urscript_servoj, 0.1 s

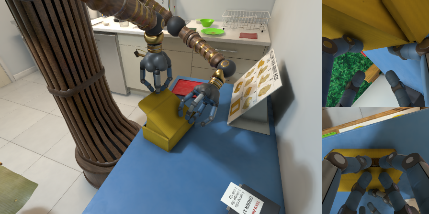R joints 34 97 -116 127 79 -66 63, 497 -87 969, 1 0 -100, 86 51 0, 26, tips 0 -23 179, 22 0 179, 0 22 178, -22 0 178. L joints 15 55 -79 56 112 -71 -78, 679 -147 883, -36 -74 -57, 5 60 -80, 65, tips 0 42 179, 44 2 180, 0 -42 179, -42 0 179. Torso joints 422. Base. Camera 802 -721 1408, -33 71 -62, 92 39 -3
servoj([0.5910, 1.6855, -2.0237, 2.2089, 1.3748, -1.1450, 1.1053]) # right
rq_move(221) # right
set_thumb([0.000, -0.023, 0.179]) # right
set_index([0.022, 0.000, 0.179]) # right
set_middle([0.000, 0.022, 0.178]) # right
set_ring([-0.022, 0.000, 0.178]) # right
servoj([0.2652, 0.9621, -1.3787, 0.9808, 1.9465, -1.2445, -1.3647]) # left
rq_move(170) # left
set_thumb([0.000, 0.042, 0.179]) # left
set_index([0.044, 0.002, 0.180]) # left
set_middle([0.000, -0.042, 0.179]) # left
set_ring([-0.042, 0.000, 0.179]) # left
set_torso([0.422])
set_base([0.000, 0.000, 0.0000])

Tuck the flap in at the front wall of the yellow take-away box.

servoj([0.5463, 1.6275, -2.1049, 2.2485, 1.1826, -1.1623, 1.2599]) # right
set_index([0.023, 0.000, 0.179]) # right
set_middle([0.000, 0.023, 0.179]) # right
set_ring([-0.022, 0.000, 0.179]) # right
servoj([0.2665, 0.9619, -1.3785, 0.9828, 1.9459, -1.2433, -1.3656]) # left
rq_move(171) # left
set_base([0.000, 0.000, -0.0002])
